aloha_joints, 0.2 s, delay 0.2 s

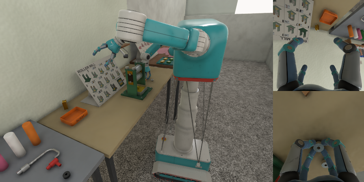R joints 49 57 -77 104 -116 68 55, 390 -281 15, 1 1 -100, -100 -9 -1, 23, tips 0 -19 122, 19 0 122, 0 18 122, -18 0 122. L joints 97 68 -84 126 -128 80 -130, 523 241 381, 76 13 -63, -56 62 -55, 103, tips 0 59 123, 59 0 123, 0 -58 124, -59 0 123. Torso joints 490. Base. Camera 98 994 619, 26 -83 -49, -96 -26 -6
[1.696, 1.190, -1.472, 2.196, -2.229, 1.393, -2.263, 0.82, 0.000, 0.059, 0.123, 0.059, 0.000, 0.123, 0.000, -0.058, 0.124, -0.059, 0.000, 0.123, 0.855, 0.992, -1.341, 1.810, -2.020, 1.182, 0.963, 0.19, 0.000, -0.019, 0.122, 0.019, 0.000, 0.122, 0.000, 0.018, 0.122, -0.018, 0.000, 0.122, 0.490, 0.000, 0.000, 0.000]

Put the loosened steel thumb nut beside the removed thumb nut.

[1.696, 1.190, -1.472, 2.196, -2.229, 1.393, -2.264, 0.82, 0.000, 0.059, 0.123, 0.059, 0.000, 0.124, 0.000, -0.058, 0.124, -0.059, 0.000, 0.124, 0.855, 0.992, -1.342, 1.809, -2.020, 1.181, 0.962, 0.29, 0.000, -0.025, 0.122, 0.026, 0.000, 0.122, 0.000, 0.025, 0.122, -0.025, 0.000, 0.122, 0.490, 0.000, 0.000, 0.000]
